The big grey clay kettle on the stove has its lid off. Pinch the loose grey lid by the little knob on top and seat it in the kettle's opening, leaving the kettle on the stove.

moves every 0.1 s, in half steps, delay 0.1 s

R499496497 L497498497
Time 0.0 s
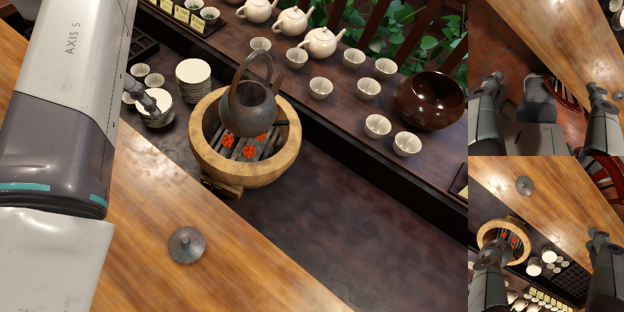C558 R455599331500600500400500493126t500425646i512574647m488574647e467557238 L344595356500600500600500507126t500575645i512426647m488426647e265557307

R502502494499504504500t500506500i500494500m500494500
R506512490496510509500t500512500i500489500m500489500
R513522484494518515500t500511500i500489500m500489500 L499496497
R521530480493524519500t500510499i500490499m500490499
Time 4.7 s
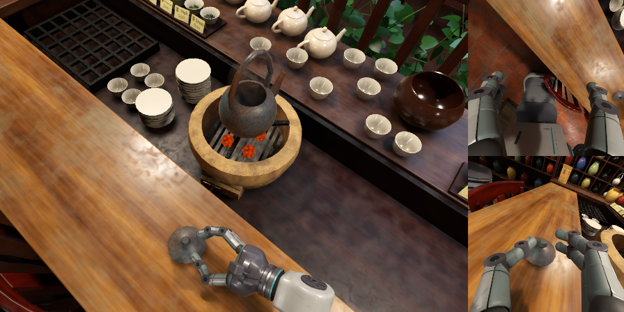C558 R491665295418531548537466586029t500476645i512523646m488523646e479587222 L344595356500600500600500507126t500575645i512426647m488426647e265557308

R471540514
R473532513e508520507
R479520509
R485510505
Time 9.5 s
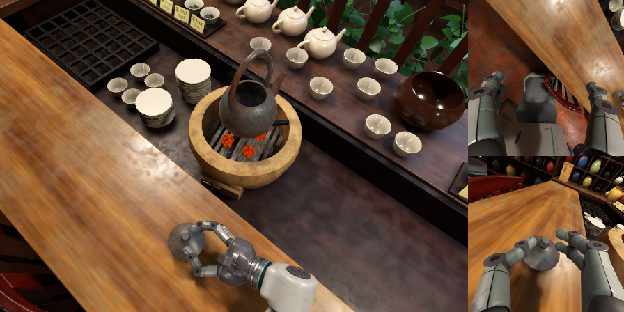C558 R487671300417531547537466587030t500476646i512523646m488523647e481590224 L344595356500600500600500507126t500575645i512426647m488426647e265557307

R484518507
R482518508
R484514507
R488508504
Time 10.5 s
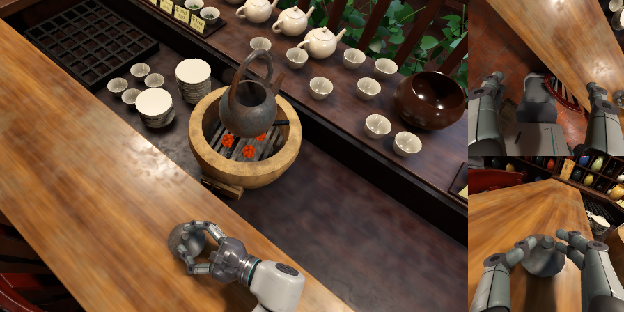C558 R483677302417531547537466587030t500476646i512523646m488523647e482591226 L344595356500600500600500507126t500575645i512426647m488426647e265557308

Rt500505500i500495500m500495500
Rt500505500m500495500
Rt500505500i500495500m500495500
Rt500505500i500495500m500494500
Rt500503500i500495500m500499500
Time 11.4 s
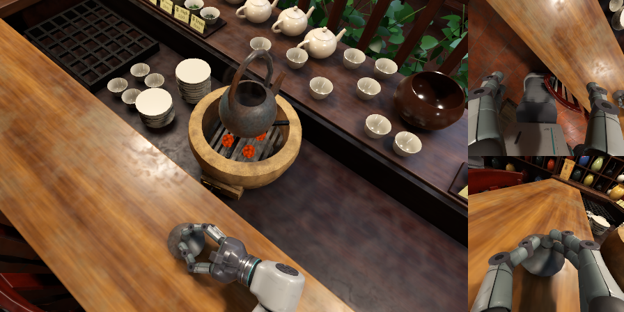C558 R483677302417531547537466587017t500482645i512513647m488518647e482591226 L344595356500600500600500507126t500575645i512426647m488426647e265557308

Ri500495500
Ri500494499
Ri500498499m500498499
Rt500505499i500496498m500495499
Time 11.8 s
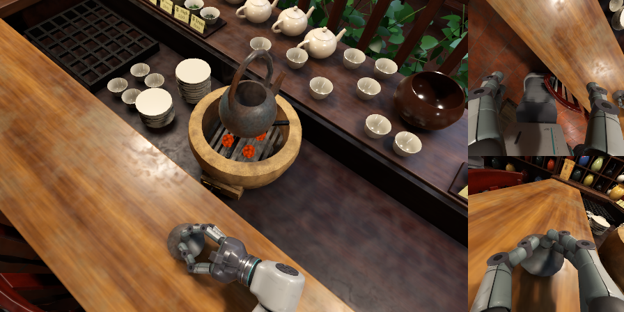C558 R483677302417531547537466587016t500481645i512509647m488518647e482591226 L344595356500600500600500507126t500575645i512426647m488426647e265557308

Rt500508497i500494497m500493497
Rt500509497i500493497m500493498
Rt500509497m500493497
Rm500493498
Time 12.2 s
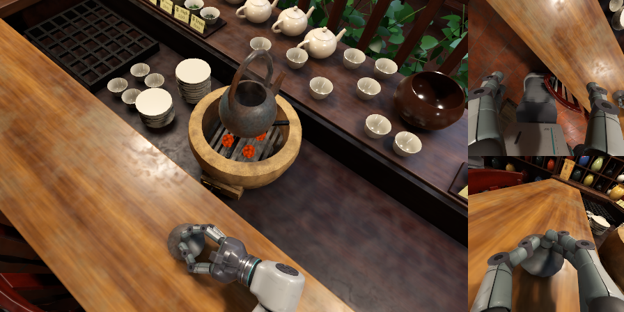C558 R483677302417531547537466587012t500482645i512507646m488516646e482591226 L344595356500600500600500507126t500575645i512426647m488426647e265557308

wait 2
R498472499500502500500
R501446503501506498500
R513428516501512498500e484476474
R528422533500516500500m500491497e488484482
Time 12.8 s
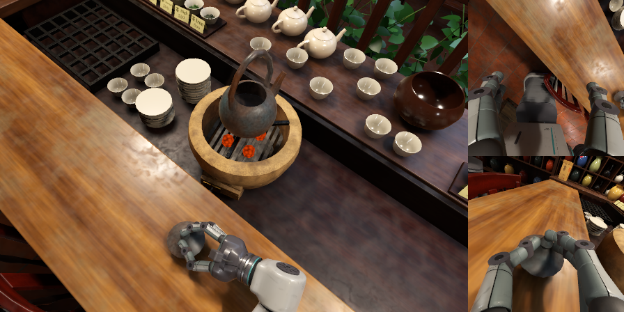C558 R484672302418531549538466586011t500483645i512506646m488516647e480588224 L344595356500600500600500507126t500575645i512426647m488426647e265557308

R541422549500518500500t500509497i500495498m500490497e495492496
R548430558500518500500t500511496i500494497m500489496
R552432564502520501500
R552432564502520501500t500512496i500493498m500488496
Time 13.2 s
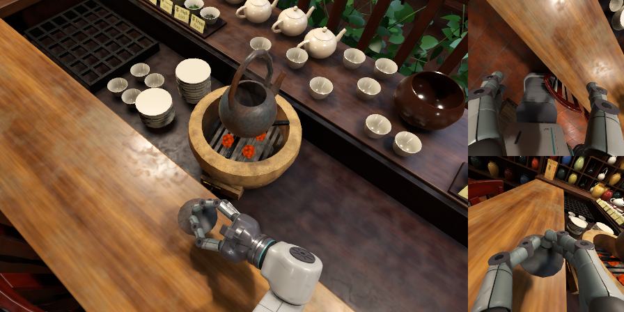C558 R492656312425532558548466581011t500483645i512506646m488516647e478585221 L344595356500600500600500507126t500575645i512426647m488426647e265557308

R553436562500520500500
R554440565500522500500
R555446567502522501500
R556450570502524501500e517518528
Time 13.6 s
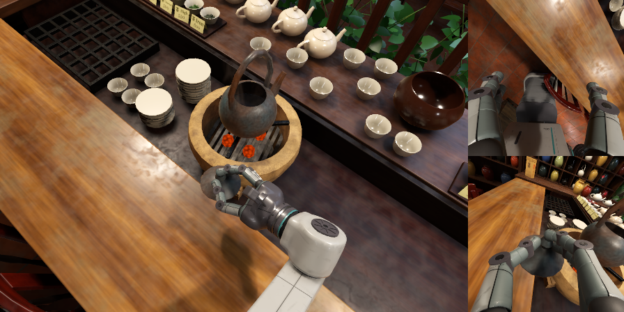C558 R506642329436531570562466571010t500483645i512505646m488516647e480585227 L344595356500600500600500507126t500575645i512426647m488426647e265557308

R557458573500524500500e516522530
R559462573501526498500
R560470576501528498500
R558474575500528500500
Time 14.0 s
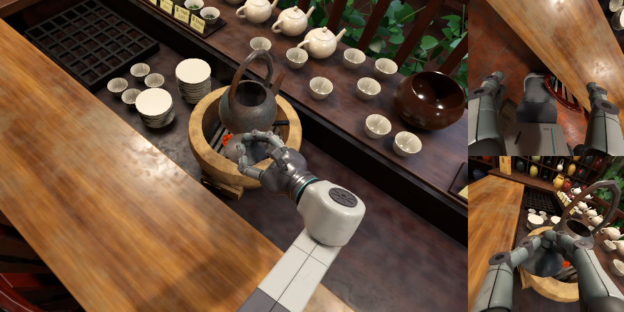C558 R517635343447531579572466561010t500483645i512505646m488516647e483588231 L344595356500600500600500507126t500575645i512426647m488426647e265557307

R553478567500524500500
R544480557503520499500
R533484541503516499500
R521488528500512500500
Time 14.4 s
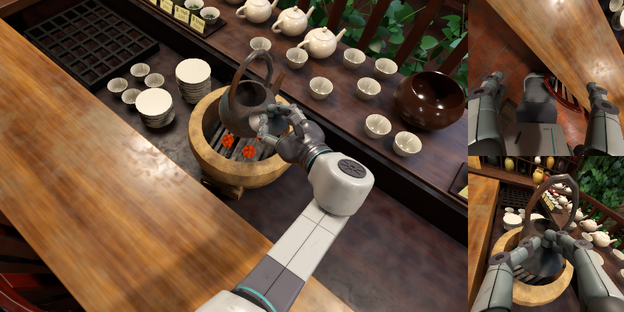C558 R529631358462531587581466548010t500483645i512505646m488516647e485592240 L344595356500600500600500507126t500575645i512426647m488426647e265557307

R512492513
R504494506501504498500
hold
R498494499
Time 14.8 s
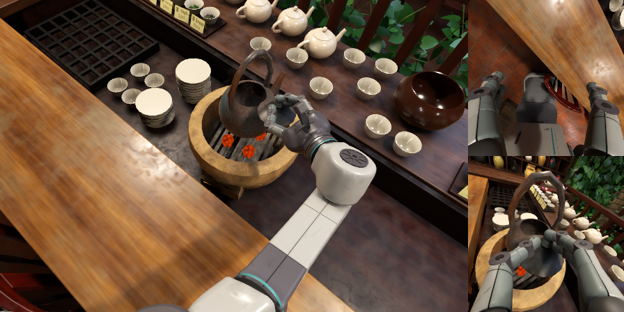C558 R533630363467531589584466543010t500483645i512505646m488516647e486593243 L344595356500600500600500507126t500575645i512426647m488426647e265557307

hold
hold
R486500514502494501500
R473502530506490500500
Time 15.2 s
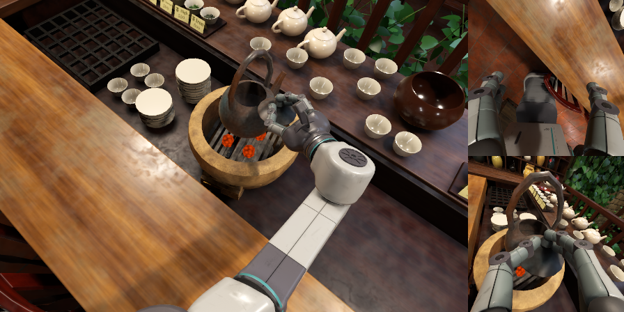C558 R533629363467531589583465543010t500483645i512505646m488516647e486593243 L344595356500600500600500507126t500575645i512426647m488426647e265557307

R466506540506488500500
R467502539506488500500
R467500534504490500500
R470500531504494500500
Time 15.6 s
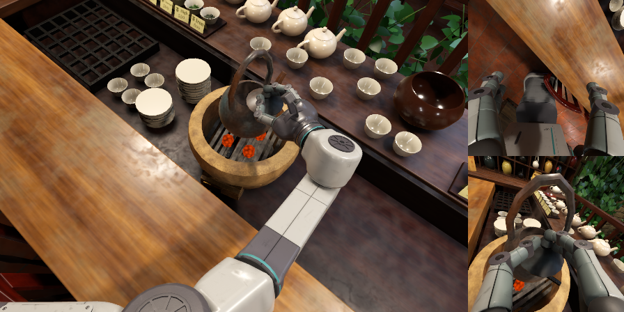C558 R526631372459527587580464549010t500483645i512505646m488516647e487598249 L344595357500600500600500507126t500575645i512426647m488426647e265557307

R474498526
R477498521502498501500
R480496518t500512495i500495497m500488495
R483498515500498500500
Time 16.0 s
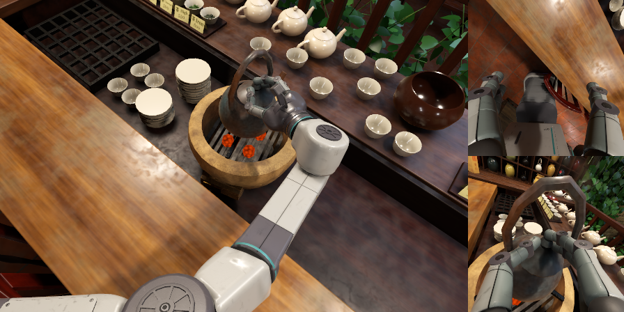C558 R521632378457526586578463550010t500483645i512505646m488516647e488601252 L344595356500600500600500507126t500575645i512426647m488426647e265557307

R487500512
R489502506
R493504501
R494506498
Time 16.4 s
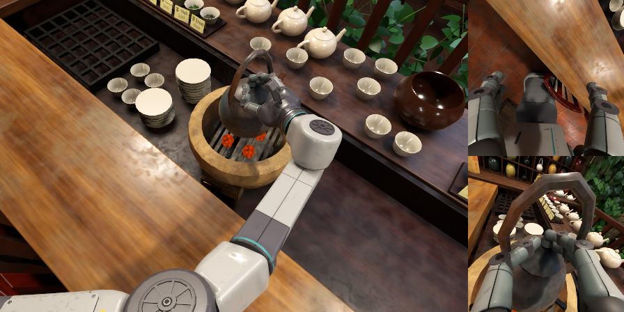C558 R519633381456526586578464551010t500483645i512506646m488516647e488602254 L344595356500600500600500507126t500575645i512426647m488426647e265557307

R497506497
R497504497
hold
hold
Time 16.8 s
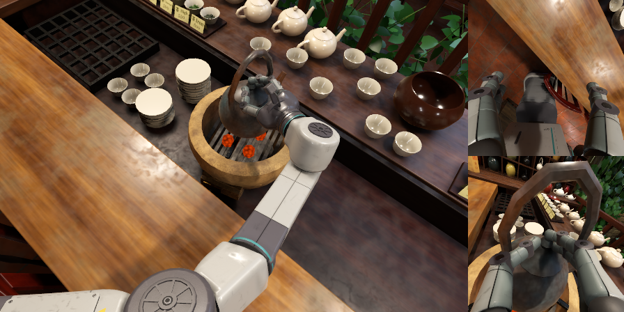C558 R519635381456526586578464551010t500484645i512506646m488516647e488603254 L344595356500600500600500507126t500575645i512426647m488426647e265557307

R497496497
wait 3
Rt500506498i500498499m500493498
Rt500499500i500499500m500499500
Ri500501500m500501500
Rt500498500i500502500m500502500
Rt500498500i500503500m500502500
Rt500497500i500503500m500503500
Rt500495500i500512500m500505499
Rt500497500i500516500
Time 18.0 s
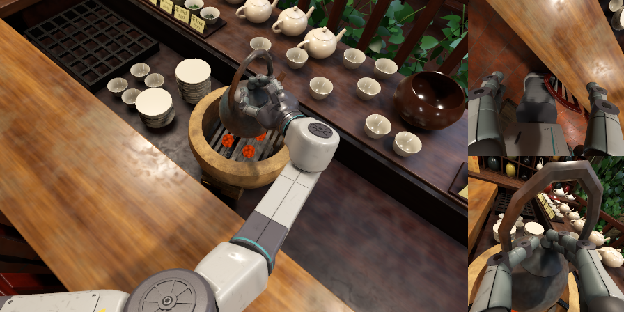C558 R519635381456526586578464551017t500480645i512508646m488519647e488603254 L344595356500600500600500507126t500575645i512426647m488426647e265557307

Rt500499500m500502499
Ri500506500m500499500
R503492488i500500501
R514488471
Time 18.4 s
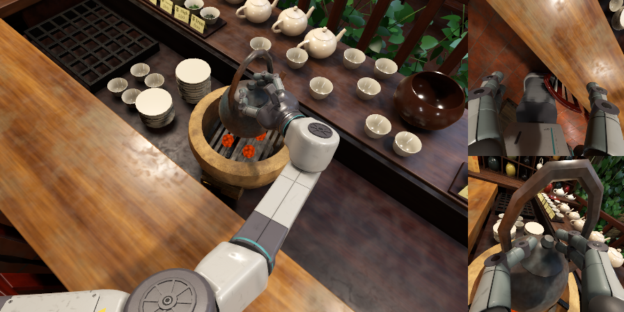C558 R519635381456526586578464551028t500477645i512523646m488522646e488603254 L344595356500600500600500507126t500575645i512426647m488426647e265557307

R526482457503502499500t500493500i500506500m500507500
R536476448503508499500t500488500i500511500m500512500e498488473
R538468438500516500500
R536460426500524500500
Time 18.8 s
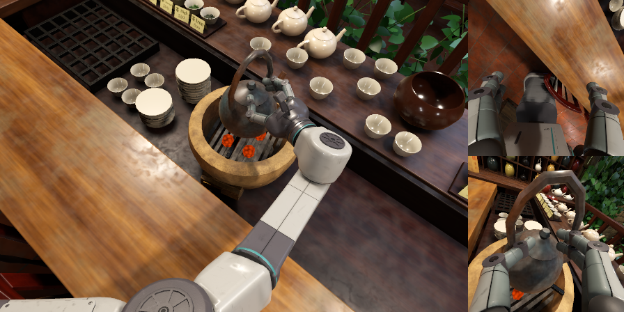C558 R525632373459525587579463548037t500472645i512526647m488526646e488599249 L344595356500600500600500507126t500575645i512426647m488426647e265557307

R528456419500526500500t500498500
R515454415500524500500
R503458428500518500500
R498468445500514500500
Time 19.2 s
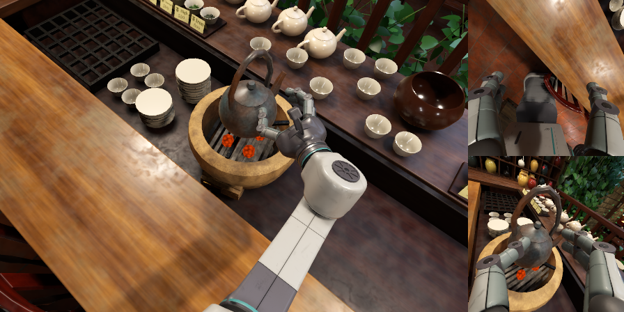C558 R531624357475525593587463534050t500466645i512532647m488533646e483588232 L344595356500600500600500507126t500575645i512426647m488426647e265557307

R498480467
R498488484500502500500
hold
hold
